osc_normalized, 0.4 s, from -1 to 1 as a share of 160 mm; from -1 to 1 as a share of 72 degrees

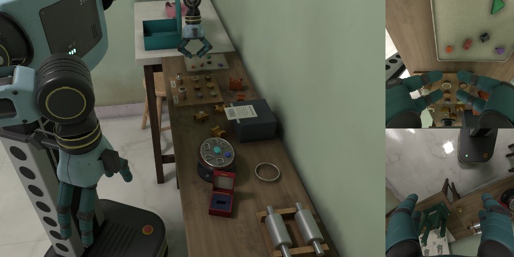R 352 -341 264, 0 0 -100, 0 100 0, 112, tips 19 -66 131, 19 66 131, -19 66 131, -19 -66 131. L 227 510 62, 11 -23 -97, 90 44 0, 20, tips 19 18 109, 19 -18 110, -19 -18 109, -19 18 109. Base. Camera 620 -629 717, -26 72 -64, 95 32 -1

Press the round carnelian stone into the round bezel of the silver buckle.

[0.002, 0.003, 0.000, 0.000, 0.000, 0.000, -1.00, 0.000, 0.000, 0.000, 0.000, 0.000, 0.000, 0.000, 0.000, 0.000, 0.000, 0.000, 0.000, -0.009, 0.024, -0.106, 0.000, 0.000, 0.000, 0.63, 0.000, 0.000, 0.000, 0.000, 0.000, 0.000, 0.000, 0.000, 0.000, 0.000, 0.000, 0.000, 0.000, 0.000, 0.000]
